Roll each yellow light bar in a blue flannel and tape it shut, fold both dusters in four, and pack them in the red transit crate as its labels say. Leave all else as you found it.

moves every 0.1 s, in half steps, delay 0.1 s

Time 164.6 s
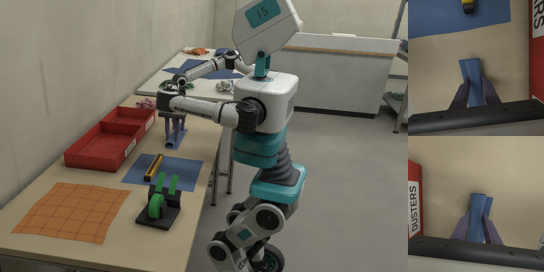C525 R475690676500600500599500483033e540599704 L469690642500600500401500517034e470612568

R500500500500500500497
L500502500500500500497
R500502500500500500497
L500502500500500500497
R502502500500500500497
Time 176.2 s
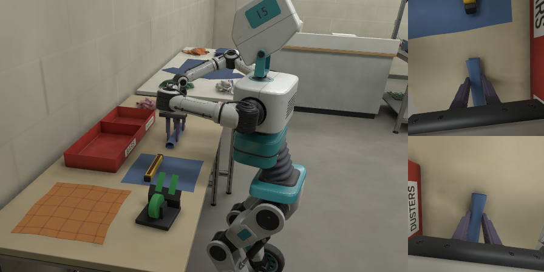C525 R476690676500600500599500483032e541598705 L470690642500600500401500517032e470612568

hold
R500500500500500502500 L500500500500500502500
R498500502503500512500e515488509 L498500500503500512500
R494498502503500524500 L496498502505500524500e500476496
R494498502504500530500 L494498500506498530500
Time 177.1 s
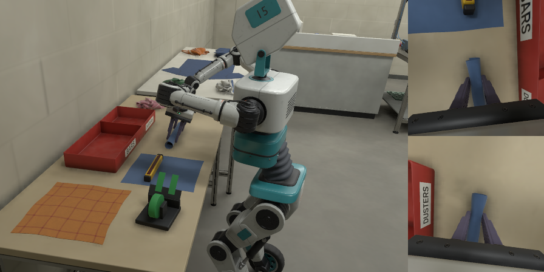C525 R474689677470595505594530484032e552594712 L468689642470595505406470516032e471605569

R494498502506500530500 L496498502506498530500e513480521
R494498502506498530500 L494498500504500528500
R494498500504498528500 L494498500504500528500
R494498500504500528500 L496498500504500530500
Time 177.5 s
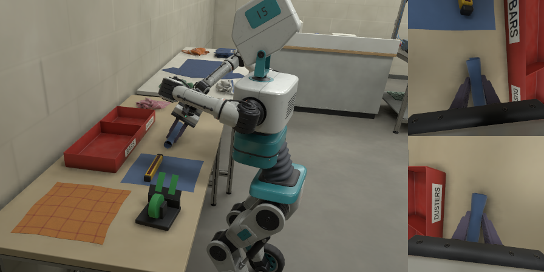C525 R473689677450586508585551487032e558598716 L467689642450586508415449514032e474602574

R494496500506500528505 L496496500504500528505
R496496500503500518500 L498498500503500516500
hold
hold
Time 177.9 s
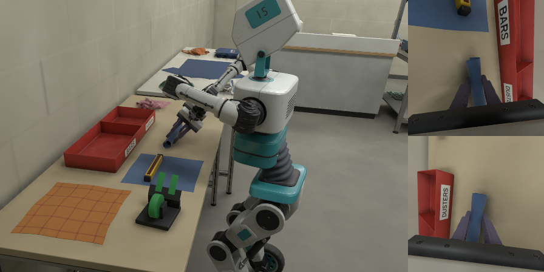C525 R472689677437577510576564488031e561603719 L466689643437577510424436512037e476602578

hold
hold
hold
hold
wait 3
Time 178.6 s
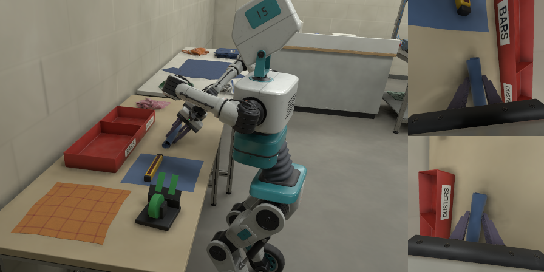C525 R472688677437577510576564488037e561603719 L466689642437577510424436512037e476602578

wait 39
R502500500500500500503 L500500500500498498503
R506500500499500490500 L506498498497498490500
R512498499497500478507 L514498497497500478506
R516494497496500472500e489470489 L516496497496500472500
R518494497496500468504e487484491 L518494497494500470509
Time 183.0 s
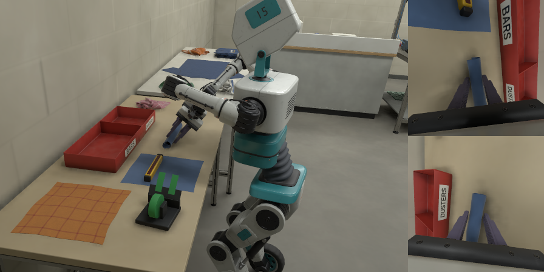C525 R474688677445583509582555487044e560598717 L468688642446584509417445513043e474602574

R520494497494500468500 L520492499494500468500
R520494495494500468504 L520494497496500468504
R520494497496500468500 L520496497496500468500
R522496497496500468500 L520496497496500468503
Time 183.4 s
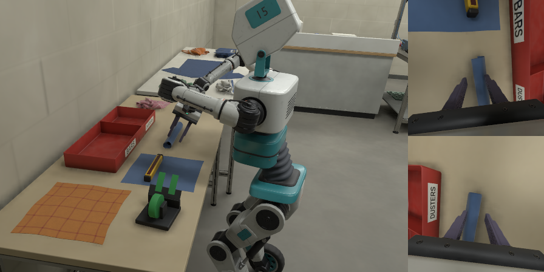C525 R478687676467594506593534485052e556595714 L473687641467594505407467515051e471603569

R522498497494500470500 L520498497496500470500
R520500495494500474500 L520500497496500474500e496508492
R514500497497500484500 L512498499497500486500
R504500500500500494503
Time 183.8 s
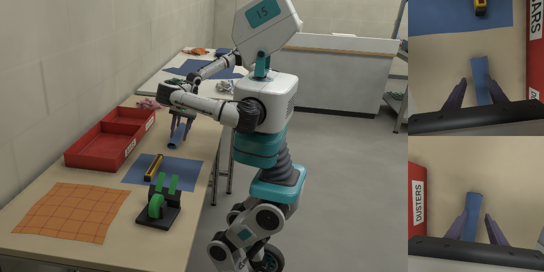C525 R482686675487599502598513485052e551595712 L477686641488599502402487515054e470605567

R500500500 L500500500500500500500
hold
hold
hold
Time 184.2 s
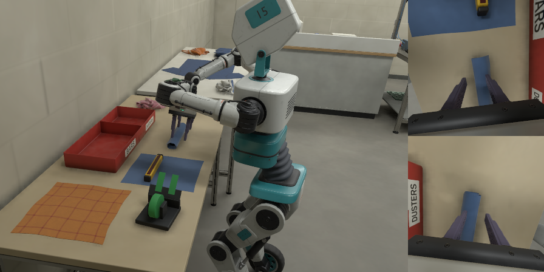C525 R483686675488599502598512485055e551595712 L477686641488599502402488515054e470605567

hold
hold
R496492498
R490484497500502498503
R482486493500502492500
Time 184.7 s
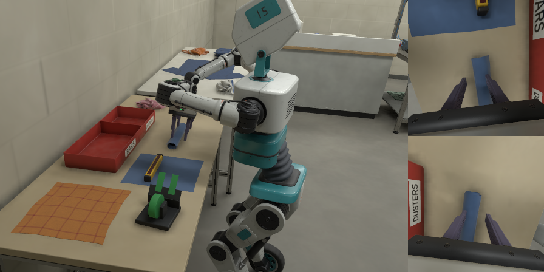C525 R482684675489599502598511484055e550595711 L477686641488599502402488515054e470605567

R477494491497502486505
R478502493497500486500
R482506493497500488500
R490514495
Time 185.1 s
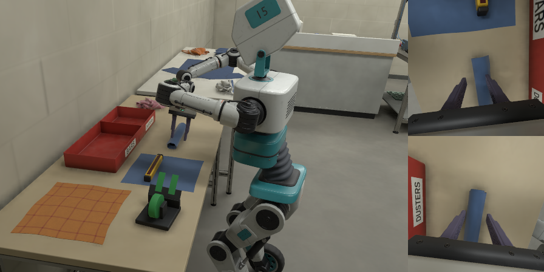C525 R477684673499600500599501483060e543597706 L477686641488599502402488515054e470605567

R496524498500500498500
R500528500e492508494
R498526502
R498514500
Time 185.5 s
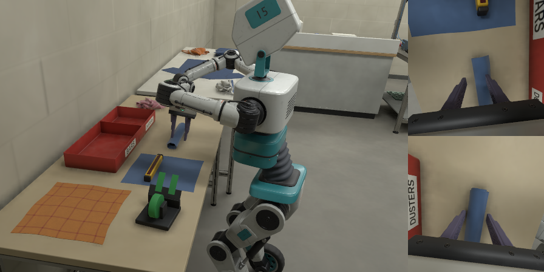C525 R476690673500600500599500483060e541599704 L477686641488599502402488515054e470605567

hold
hold
R500500500500500500495
hold
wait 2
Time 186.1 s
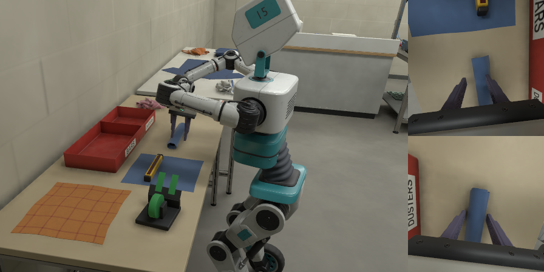C525 R476690673500600500599500483060e541599704 L477686641488599502402488515054e470605567

hold
R500500500500500500495
hold
R500500500500500500495
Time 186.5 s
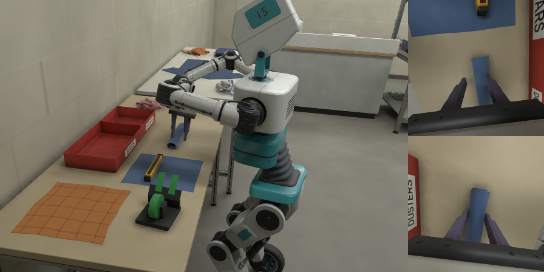C525 R476690673500600500599500483050e541599704 L477686641488599502402488515054e470605567

hold
R500500500500500500495
hold
R500500500500500500495
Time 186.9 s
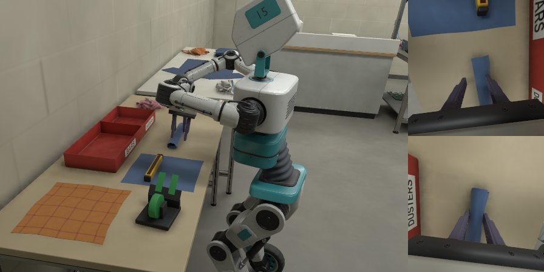C525 R476690673500600500599500483040e541599704 L477686641488599502402488515054e470605567

hold
R500500500500500500495
hold
R500500500500500500495
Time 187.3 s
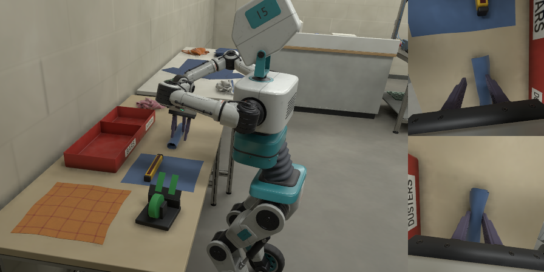C525 R476690673500600500599500483032e541599704 L477686641488599502402488515054e470605567

hold
R500502500500502500495
hold
R500500500500500500504
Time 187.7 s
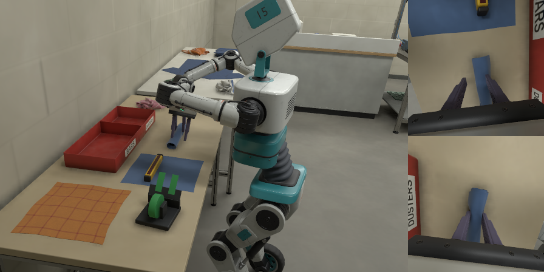C525 R476690673500600500599500483031e541599704 L477686641488599502402488515054e470605567

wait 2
L498482498
L494464494500498500500
L489458477498492498500
L483460457496486496500
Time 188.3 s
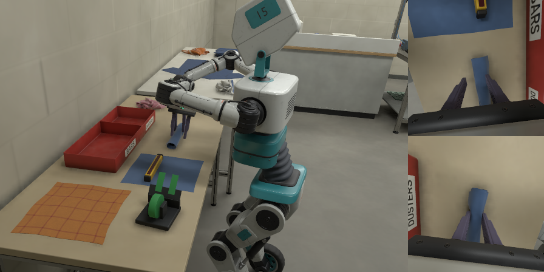C525 R476690673500600500599500483031e541599704 L476681640488599502402488514054e470602565

L476460435494480494500
L473462423492474494500e491474444
R500502500500500504500 L473464419490472495500
R500500500502500508500 L477466419490472497500
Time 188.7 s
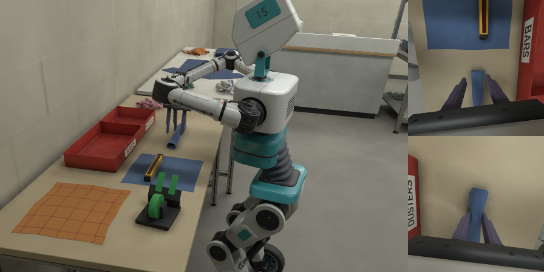C525 R476690673500600500599500483031e541599705 L471672625492600495400492498054e467597552

R500500502503500512500 L483470419490470501500
R500500502503500516500 L485474419488470503500
R500500502503500518500 L489476421486470505500e503478454
R502500500503498520500 L491476422486470507500e505476456
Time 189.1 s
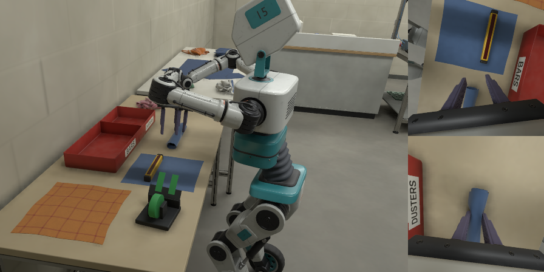C525 R476690673489599502598511483031e545597708 L467666607493599486403490476054e467593540

R502498500503498522500 L493476422488470507500e507480455
R502498500503500522500 L493478420488468507500e509482453
R500498500503500522500 L495480420486470507500
R500498500503500524500 L497484420487470509497
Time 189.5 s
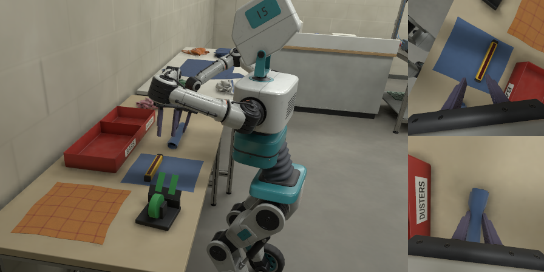C525 R477690673473596505595528484031e551596712 L465661589492597476413482455054e469589529

R500498500503500524500 L499486420489470511500
R502498500503500524500 L499486418489472511500e517482451
R502498500503500524500 L501488418489472513500e523474452
R502498500503500524500 L505492418489472515497e527470452
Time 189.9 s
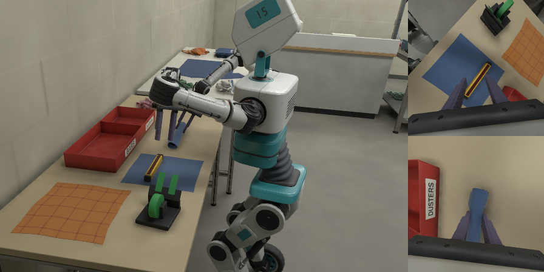C525 R477689673456589507588545486031e557597715 L465658571491594466427471439051e473586518

R500498500503498524500 L509496415489474515500e527480452
R500498500506500526500 L509496415489474517497
R502498500506500526500 L511498415489474517500
R502496500504500526500e519530513 L513500415487474519497
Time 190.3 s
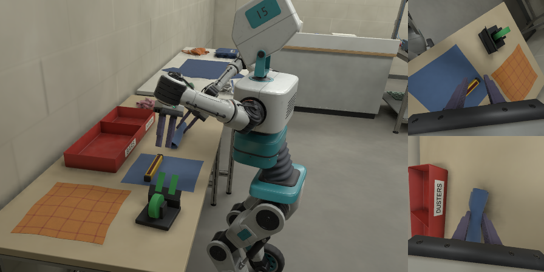C525 R478689673439579510578561488031e561604719 L467657552487589457445458428045e479584506

R500496500504500526500 L513502413487474519500
R500496500504500528500 L513502413489474519497
R502494500504500528500 L515502413489474519500
R502494500504500526500 L515500421489476519497
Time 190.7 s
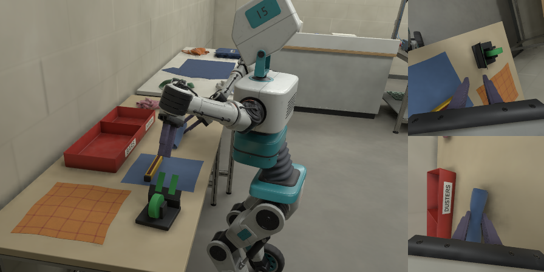C525 R478688673425565512564576490031e566612721 L470657533484583447467445423039e484590493

R500496498503498516500 L509500451493486510500e520508473
L503500484496496502497e506498496
R500498502500500500500
L498500502498500500497
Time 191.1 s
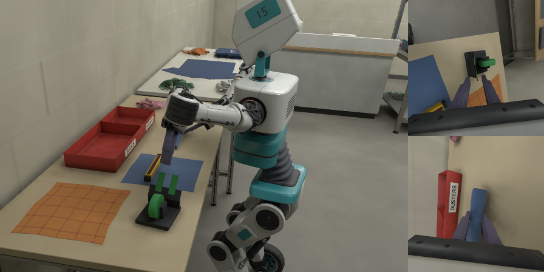C525 R478688673419557513557582491031e567615722 L472657524483580442478440423033e487591489

hold
hold
L500510492
L497520486500500500496
